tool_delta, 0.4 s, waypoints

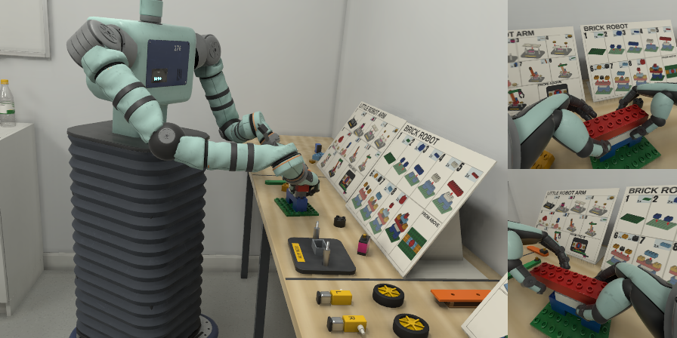R 159 405 1205, -15 77 62, 97 0 24, 26, tips 13 18 105, 17 56 106, 4 57 105. L 142 380 1267, 15 77 -62, -97 0 -24, 42, tips 13 -12 104, 17 -66 105, 4 -67 105. Base. Camera 464, 2 28 96, 100 -7 0

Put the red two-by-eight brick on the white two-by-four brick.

R499499502500500500485t502528491i500481493m500491497 L522500517500506500499t500500500i500500500m500500500 B500500500
